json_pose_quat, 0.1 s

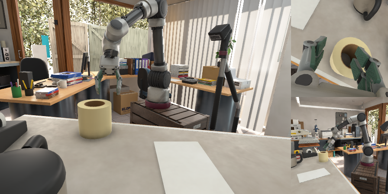R 755 142 1076, 36 56 -74, 85 -53 1, 67. Camera 1059 747 1229, -61 -74 -26, -78 63 4
{"arm": {"position": [0.755, 0.142, 1.076], "rotation": [0.169, -0.815, -0.456, -0.315], "gripper": 0.067}}

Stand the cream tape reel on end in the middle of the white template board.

{"arm": {"position": [0.765, 0.156, 1.055], "rotation": [0.168, -0.817, -0.454, -0.314]}}
